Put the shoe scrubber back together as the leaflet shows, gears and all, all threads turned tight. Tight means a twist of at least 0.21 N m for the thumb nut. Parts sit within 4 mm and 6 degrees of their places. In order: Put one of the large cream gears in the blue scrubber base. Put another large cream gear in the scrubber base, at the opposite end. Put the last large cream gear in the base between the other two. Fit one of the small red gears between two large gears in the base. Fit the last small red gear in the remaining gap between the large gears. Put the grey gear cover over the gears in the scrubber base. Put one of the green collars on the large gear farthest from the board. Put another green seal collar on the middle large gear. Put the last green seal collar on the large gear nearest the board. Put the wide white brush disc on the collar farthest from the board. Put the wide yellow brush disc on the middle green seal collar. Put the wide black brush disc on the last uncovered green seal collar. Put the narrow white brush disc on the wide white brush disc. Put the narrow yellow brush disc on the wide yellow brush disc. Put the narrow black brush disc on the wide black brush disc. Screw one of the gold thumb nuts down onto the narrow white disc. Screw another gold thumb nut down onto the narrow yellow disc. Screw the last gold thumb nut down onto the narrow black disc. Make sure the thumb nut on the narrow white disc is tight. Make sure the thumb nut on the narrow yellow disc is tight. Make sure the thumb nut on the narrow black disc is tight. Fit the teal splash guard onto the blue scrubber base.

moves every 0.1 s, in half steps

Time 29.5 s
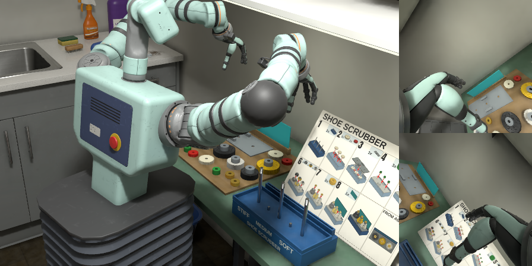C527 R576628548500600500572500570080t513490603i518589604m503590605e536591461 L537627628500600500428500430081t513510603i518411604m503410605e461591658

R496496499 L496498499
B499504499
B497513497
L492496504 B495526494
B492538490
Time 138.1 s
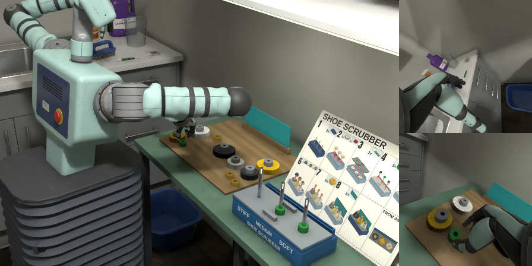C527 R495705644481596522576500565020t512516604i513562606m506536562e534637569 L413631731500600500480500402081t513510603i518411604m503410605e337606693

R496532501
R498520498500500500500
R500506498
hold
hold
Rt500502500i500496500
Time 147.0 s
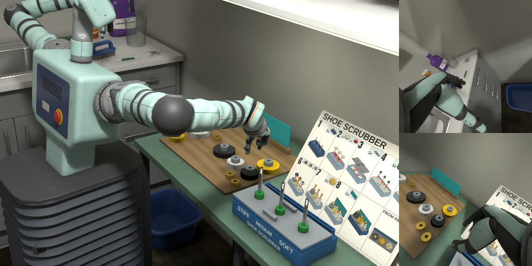C527 R548670565482596522578500562023t513515604i513564605m505537562e491609484 L413631731500600500480500402081t513510603i518411604m503410605e338606694

R475498623e582492550
R473498623502498500500
R471502623
R469508622
R467510620
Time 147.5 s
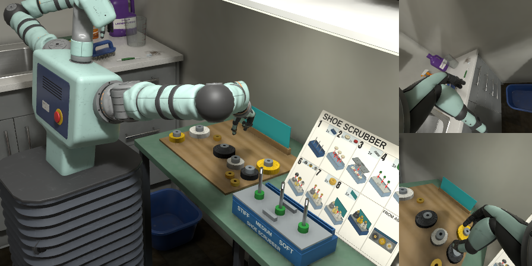C527 R541672599481596522577501563022t513515604i513564605m505536562e515608502 L413631731500600500480500402081t513510603i518411604m503410605e337606693

R463514619
R460518616500498500500e569510612
R456524613e558514622
R452526613e547522626
R449532610502500498500e535532628
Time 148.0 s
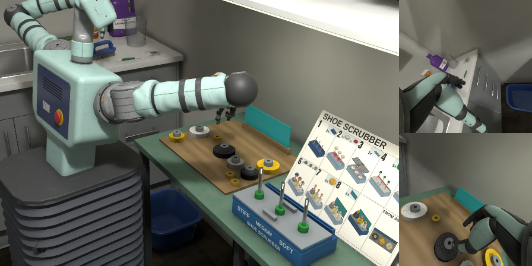C527 R530678628480596521577501564022t513515604i513564605m505536562e533612534 L413631731500600500480500402081t513510603i518411604m503410605e338606693

R449534608e523536625
R448534606e508534628
R448538604500498498500e496538626
R451536598e486538616
R456538587e479540600
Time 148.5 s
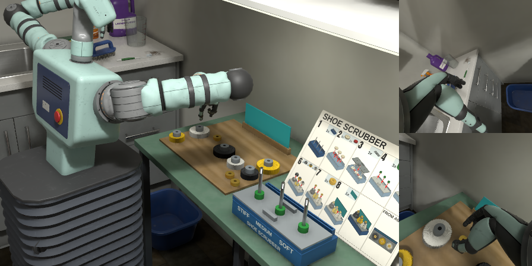C527 R514690660481596521576501565022t513515604i513564605m505536562e534622568 L413631731500600500480500402081t513510603i518411604m503410605e337606693

R471534559e482536568
R486530530e488528536
R496522507
R500508500
R500502498
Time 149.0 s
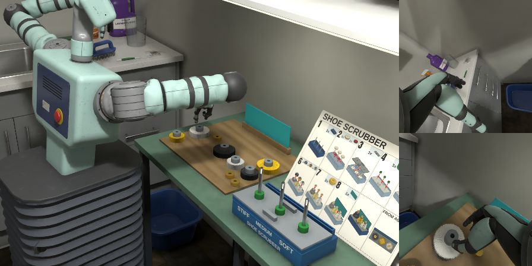C527 R511696667481596522576500565022t513515604i513564605m505536562e531628578 L413631731500600500480500402081t513510603i518411604m503410605e337606693

hold
hold
hold
hold
hold
R501496494
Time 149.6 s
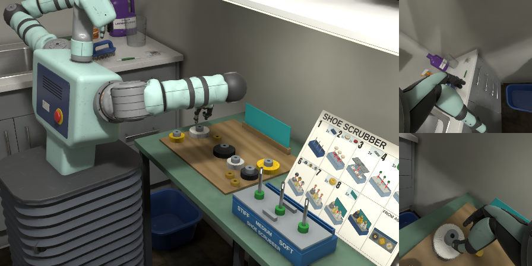C527 R512696667481596522576500565022t513515604i513564605m505536562e531628578 L413631731500600500480500402081t513510603i518411604m503410605e337606693

hold
hold
hold
R493516503t500497500i500503500
R490534508502498502500
R493536507
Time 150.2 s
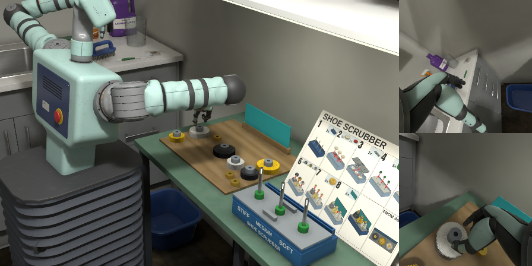C527 R511700668480596522576501566025t513513604i513565605m505536562e531632579 L413631731500600500480500402081t513510603i518411604m503410605e337606693

R496532501
R498520500
R498508498
hold
hold
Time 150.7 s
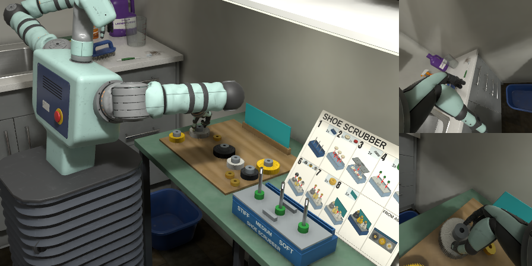C527 R510706669480595522575501566027t513512604i513566605m505536562e530636580 L413631731500600500480500402081t513510603i518411604m503410605e337606693

R500496498
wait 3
Rt500506500i500495500
hold
Ri500495500
Rt500504500i500495500
Rt500503500i500495500
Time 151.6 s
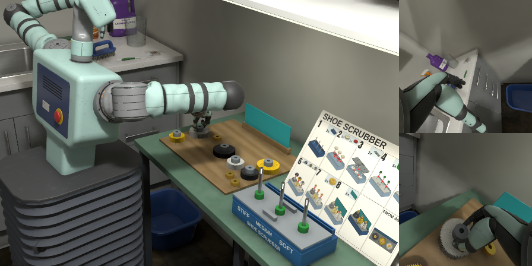C527 R510705669480595522575500566018t513518604i513561605m505536562e530636580 L413631731500600500480500402081t513510603i518411604m503410605e337606693

Rt500503500i500495500
Rt500499500i500499500
Rt500507498i501492498m500500499
Rt501515497i502485496m500500497
R499494496t502520495i503481494
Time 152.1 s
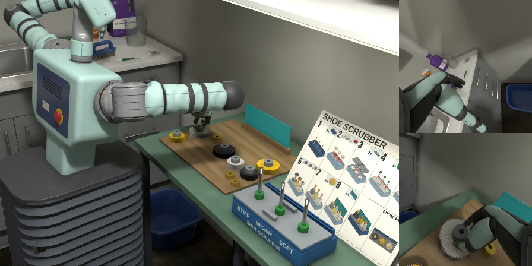C527 R510705669480595522575501566015t513519604i513558605m505536561e530636580 L413631731500600500480500402081t513510603i518411604m503410605e337606693

R502474492m500500497
R507452485500502500500t501520494i502481494m500500497
R521438459500510500500e515450466
R533432431500518500500m500500497e520442443
R545438411500524500500e520448420
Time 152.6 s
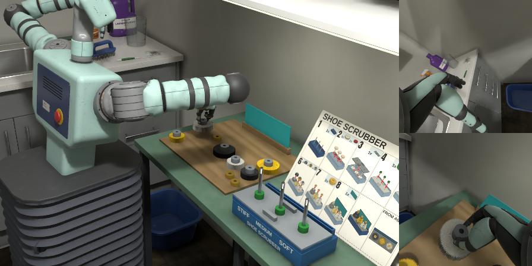C527 R514693661482595524580500560014t513521604i512558605m505537557e533626572 L413631732500600500480500402081t513510603i518411604m503410605e337606693

R549444400498526500500e514454413
R552448396498526500500m500500498e507454407
R552450396498526500500
R552450398498526500500
R552450398498528500500m500501499
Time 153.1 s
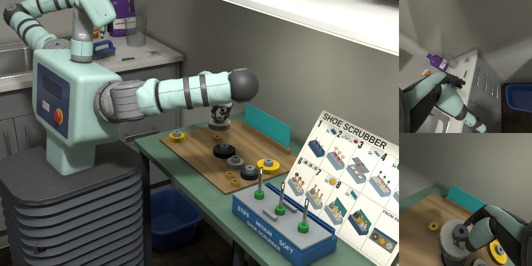C527 R529679633489595528592500539013t513521604i512558605m505537554e535614545 L413631731500600500480500402081t513510603i518411604m503410605e337606693

R552450396500528502500
R552450396500526502500
R550452394498526500500
R549454392498528500500
R547460391498528500500
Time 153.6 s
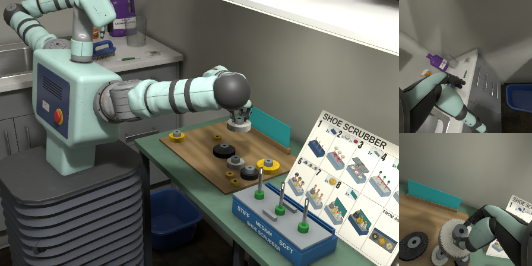C527 R543666605496595530599500514014t513521604i512558605m505537553e524607515 L413631731500600500480500402081t513510603i518411604m503410605e337606693

R547466389498524500500
R546470387498510500500
R542474386498494500500
R540478384500482500500e410508422
R539484381500476500500e413514435
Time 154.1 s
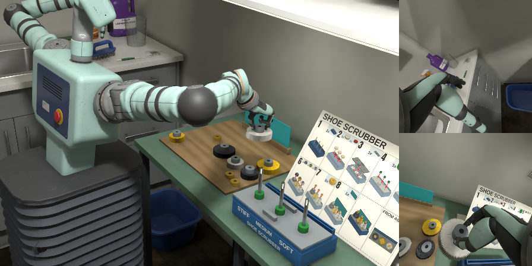C527 R556659574496595530599500511014t513521604i512558605m505538553e502607491 L413631731500600500480500402081t513510603i518411604m503410605e337606693

R537490381498474500500e425516450
R535494381498474500500e438516465
R534494383498474500500e452518474
R534496383498474500500e469524481
R533498382498474500500e484526489
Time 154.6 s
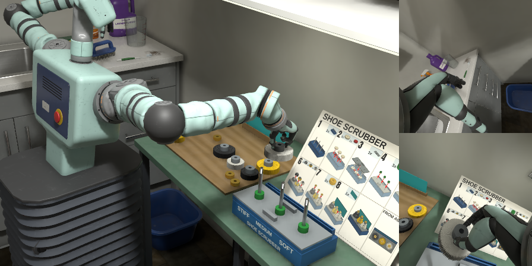C527 R566658541489595528594501534014t513521604i512558605m505538553e486613481 L413630731500600500480500402081t513510603i518411604m503410605e337606693

R531498382498474500500e499524496
R531496382500474500500e514516503
R532496384500474500500e529512510
R530500392498476500500
R526506405498478500500
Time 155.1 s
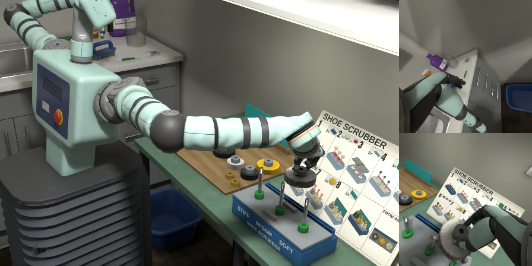C527 R574659509483595525583500556014t513521604i512558605m505538553e491617483 L413630731500600500480500402081t513510603i518411604m503410605e338606693

R515514436496486499500
R506520469496494499500
R500514488
hold
hold
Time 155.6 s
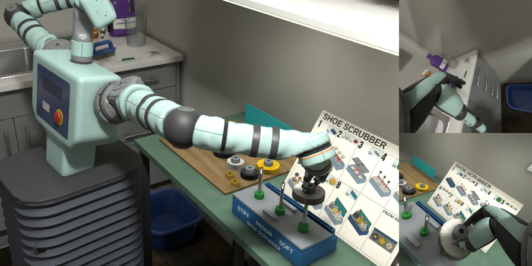C527 R577663499481595523579501561014t513521604i512558605m505538553e497617486 L413630731500600500480500402081t513510603i518411604m503410605e338606693

hold
hold
hold
R497496504
R497496504500498498500
R496496501
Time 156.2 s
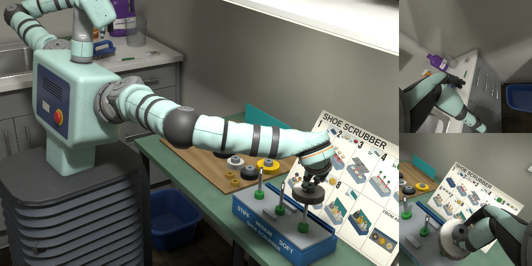C527 R577663500482596523579500562014t513521604i512558605m505538553e497617486 L413630731500600500480500402081t513510603i518411604m503410605e338606693

R496496501500500500500
hold
hold
hold
Rt500519494i504480494m500500499
hold
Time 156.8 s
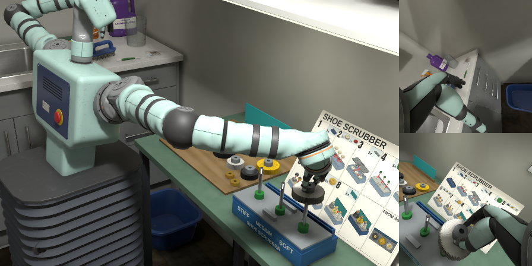C527 R577663500481596523579500562014t513521604i512558605m505538553e497617485 L413630731500600500480500402081t513510603i518411604m503410605e338606693

hold
hold
R498500500e504508499
R500504500e500512500
R500506500e502510500
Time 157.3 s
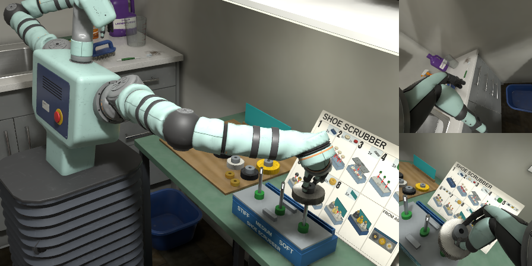C527 R577664500481596523579500562014t511521604i515558605m505537552e497618485 L413630731500600500480500402081t513510603i518411604m503410605e337606693

R498512500t504519494i501480493e500512500
R496524499e502516498
R496538499e502524498
R498546500e500530500
R496548497e500558500 Le498500500
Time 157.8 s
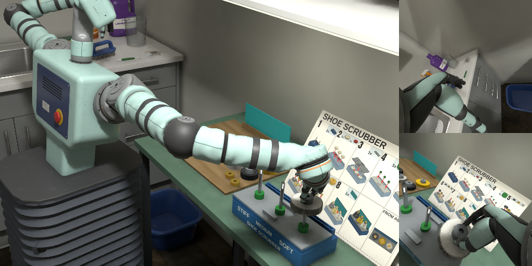C527 R577673500481596523579501562014t513521604i514558605m505537552e497624485 L413630731500600500480500402081t513510603i518411604m503410605e338606693

R498548498e499586506
R498548500e504578511
R498540502e501558513
R498524502e500532508
R498510500e501514504
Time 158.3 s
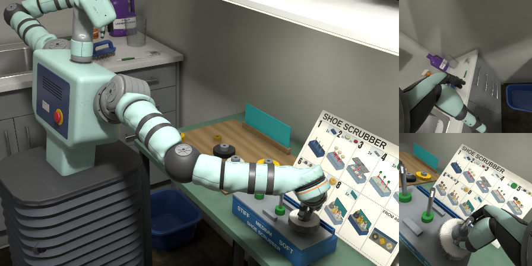C527 R577685500481595523579501562014t513521604i514558605m505537552e498641487 L413630731500600500480500402081t513510603i518411604m503410605e337606693

R496500499e498508502
Re500504500
hold
hold
Rt502512497i501488497
Rt500502500i500498500
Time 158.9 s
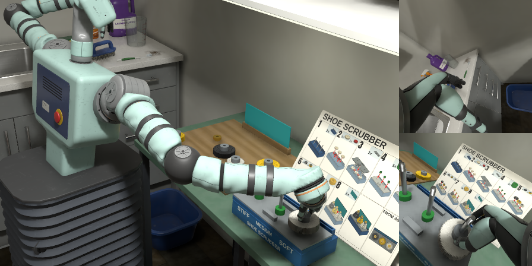C527 R577685500481596523579500562014t513521604i514558605m505537552e497642488 L413630731500600500480500402081t513510603i518411604m503410605e337606693

Rt500499500i500501500
Rt500499500i500501500
Rt500498500i500502500
R498494500t500498500i500502500
R498476500t500492500i500507500m500499503
R498450502t500493500m500500505e500466490
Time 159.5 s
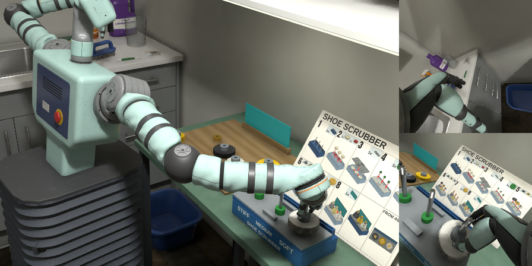C527 R577682500482596523579500562023t513515604i513564606m505537554e497641487 L414630731500600500480500402081t513510603i518411604m503410605e338606693

R495422515500502500500t500495500i500504500m500500505e491452484
R489410534500504500500i499501500m500500505e483458482
R482434568498510500500m500500505e468472479
R475466599498518498500e462472478 Le500500500
R470484614498520498500m500500503e465454481
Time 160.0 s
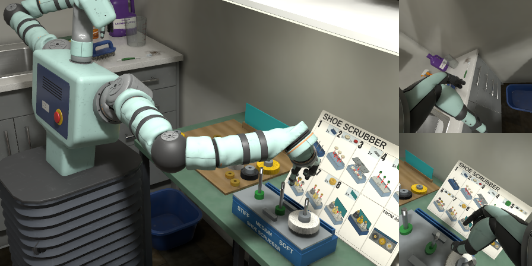C527 R573667517485596522585501553027t513512604i513566606m505537561e491630482 L413631731500600500480500402081t513510603i518411604m503410605e338606693

R469494620500520500500e484446490 Le502502502
R469500620500520500500e498458500
R471502621498520498500
R475500619498520498500
R476506618500520498500
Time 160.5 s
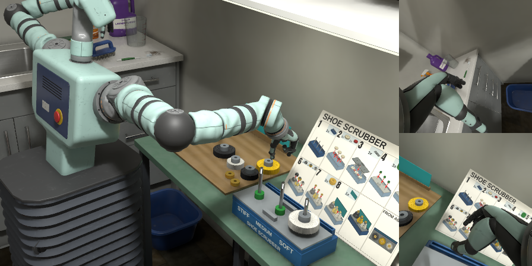C527 R566668551490597522593501536027t513512604i513566606m505537562e492617483 L413631731500600500480500402081t513510603i518411604m503410605e338606694

R480514618500516498500e563468542
R486520618498510498500
R495530613498498498500
R504540611498484498500
R513552605498476498500
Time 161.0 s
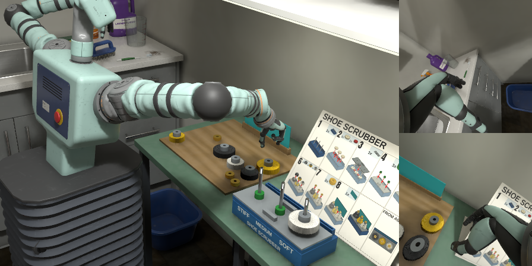C527 R565677583492598519592500538027t513512604i512566606m505537562e513607501 L413631731500600500480500402081t513510603i518411604m503410605e338606694

R519564596498474498500
R521564584498474498500
R520558572498478498500
R515548546500486498500
R508536522
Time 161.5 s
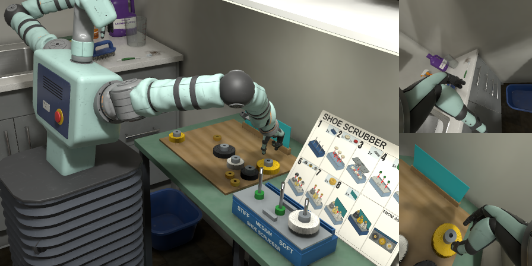C527 R569694602489598516583501555027t513512604i512566606m505537562e529609525 L413631731500600500480500402081t513510603i518411604m503410605e337606693

R505520505
R502506498
R501500496
hold
hold
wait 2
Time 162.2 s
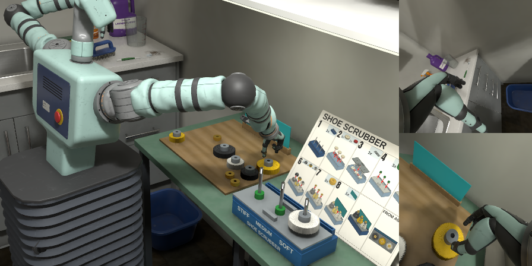C527 R570696603489598516584500555027t513512604i512566606m505537562e530611527 L413631731500600500480500402081t513510603i518411604m503410605e337606693

hold
R500496498
R501496496
hold
hold
hold
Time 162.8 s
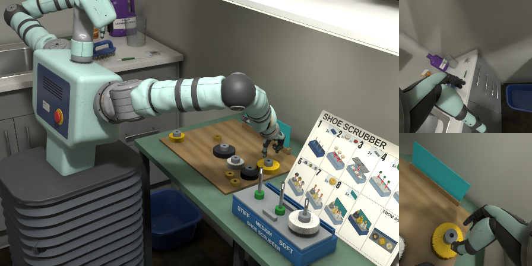C527 R570696602489598516584500555027t513512604i512566606m505537562e530611526 L413631731500600500480500402081t513510603i518411604m503410605e337606693

R495516505
R492534511
R493538507
R496534501
R498520500
